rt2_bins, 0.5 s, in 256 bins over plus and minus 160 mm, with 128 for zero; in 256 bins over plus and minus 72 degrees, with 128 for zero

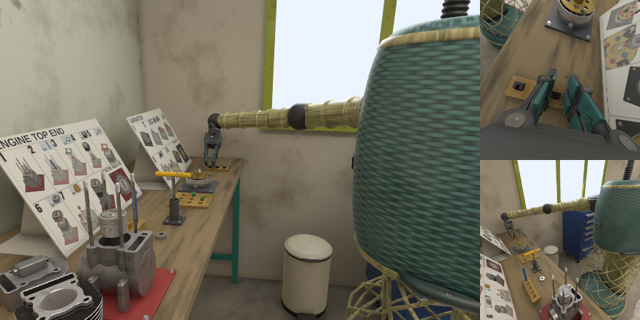R 875 -523 49, -20 65 -73, 95 30 1, 23. Base. Camera 164 753 422, 39 -89 -24, -92 -40 2

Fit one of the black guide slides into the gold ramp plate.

0 128 128 126 128 128 128 235 128 128 128
